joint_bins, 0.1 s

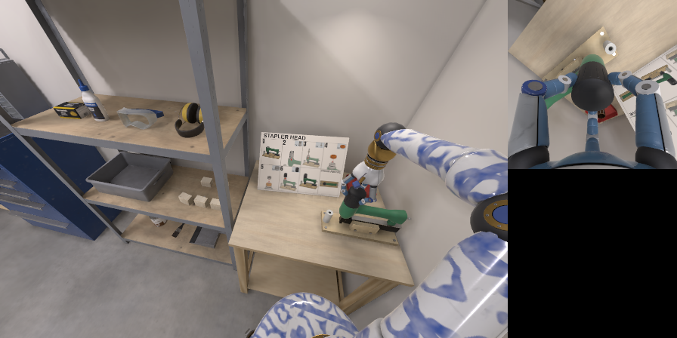R joints 41 36 53 85 -29 74 -13, 553 -48 211, 0 0 -100, 88 48 0, 51, tips 0 -33 146, 30 17 146, -29 17 146. Torso joints 461. Head 18 42. Camera 19 177 733, 71 23 -67, 31 -95 0

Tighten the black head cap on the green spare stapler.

122 124 117 128 135 125 165 65 128 128 128 128 128 128 128 128 128 128 128 128
